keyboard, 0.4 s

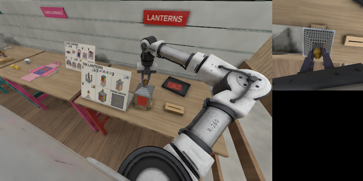R 61 378 466, 0 100 1, 100 0 -3, 26. Base. Camera 1406, 0 71 70, 100 0 0

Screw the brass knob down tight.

> e48 x26
